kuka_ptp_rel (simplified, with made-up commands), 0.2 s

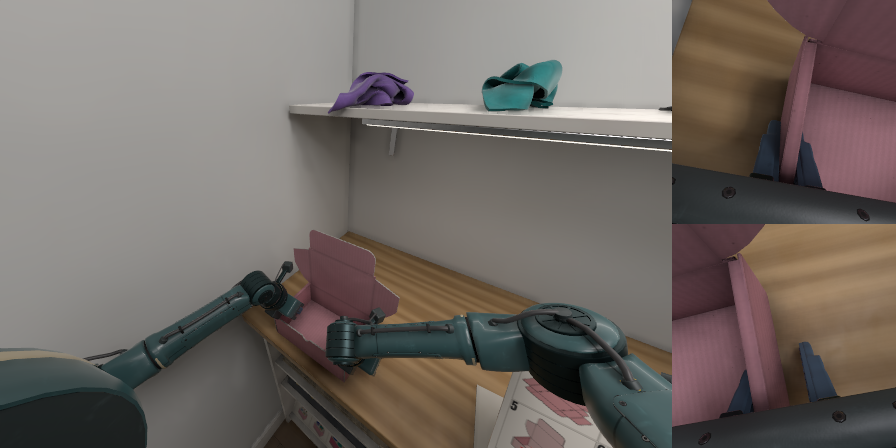R joints 76 -6 -115 83 51 -77 119, 435 69 21, 45 -11 -88, -27 -96 -2, 32. L joints 15 44 -27 100 39 -64 11, 503 289 25, 49 -13 -86, -28 -96 -2, 9. Torso joints 499. Base. Head 19 31. Camera 112 28 591, 81 28 -51, 32 -95 0

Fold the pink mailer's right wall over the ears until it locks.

R: PTP_REL {A1 1.74, A2 -0.07, A3 1.91, A4 1.54, A5 1.30, A6 -2.02, A7 -0.48}
R: GRIP(30.5)
L: PTP_REL {A1 -0.11, A2 0.45, A3 0.32, A4 1.50, A5 -0.34, A6 -0.94, A7 0.94}
L: GRIP(0.0)
